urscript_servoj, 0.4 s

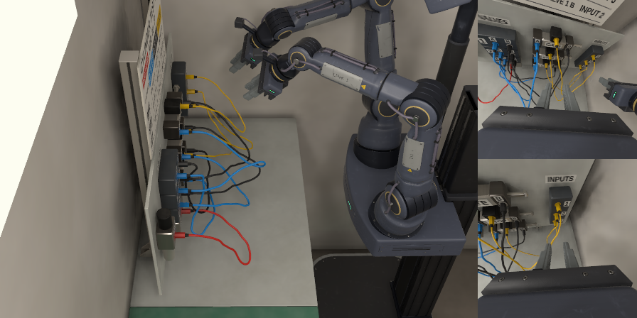R joints -5 10 14 92 -50 60 36, 535 -240 386, 57 -21 -79, -13 -98 17, 23. L joints -66 18 -33 82 -13 52 32, 497 -20 458, 60 -29 -75, -15 -96 25, 23. Torso joints 570. Base. Camera 554 1254 1466, -2 -71 -71, -100 2 0
servoj([-0.0948, 0.1714, 0.2463, 1.6053, -0.8751, 1.0407, 0.6264]) # right
rq_move(201) # right
servoj([-1.1515, 0.3213, -0.5701, 1.4329, -0.2331, 0.9123, 0.5651]) # left
rq_move(201) # left
set_torso([0.570])
set_base([0.000, 0.000, 0.0000])

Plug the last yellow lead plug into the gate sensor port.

servoj([-0.0901, 0.1639, 0.2487, 1.6017, -0.8512, 1.0386, 0.6140]) # right
servoj([-1.1799, 0.3045, -0.5769, 1.4538, -0.2702, 0.9188, 0.5878]) # left
set_base([0.000, 0.000, 0.0003])
